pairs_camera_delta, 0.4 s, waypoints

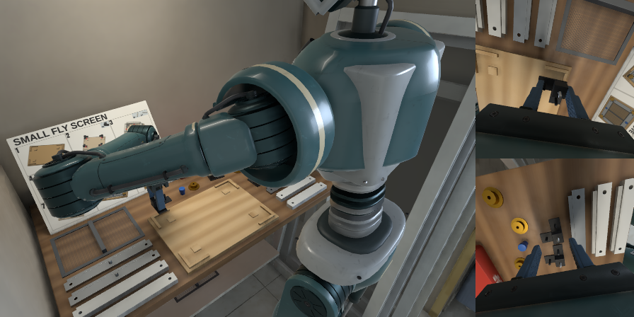R 122 6 1070, 4 84 54, 66 38 -65, 54. L -233 122 875, 4 84 54, -61 -41 68, 42. Base. Camera 1479, -4 -84 -54

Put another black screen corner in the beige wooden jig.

R: position x=-1 y=+34 z=+22 rotation rx=+0.3 ry=+0.2 rz=+0.6 | L: position x=+1 y=+33 z=+21 rotation rx=-0.5 ry=+2.6 rz=-3.9 grip=-10
